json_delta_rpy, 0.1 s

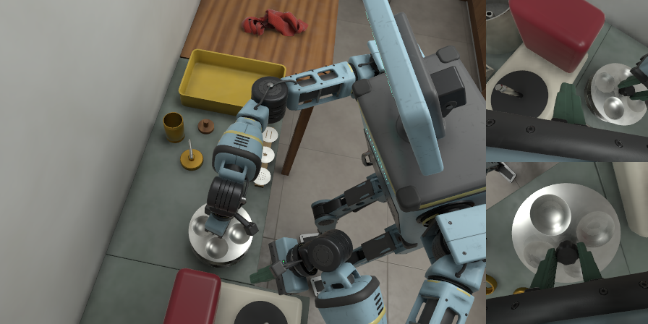R 558 54 128, 3 -2 -100, 58 81 0, 31. L 505 223 221, 64 -1 -77, -1 -100 1, 0. Base. Camera 627 397 1107, -14 -47 -87, -98 18 6

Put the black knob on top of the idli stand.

{"right": {"position": {"x": 0.1, "y": 0.0, "z": -1.0}, "rotation": {"roll": 0.0, "pitch": 0.0, "yaw": -12.0}, "grip": 0.18}}
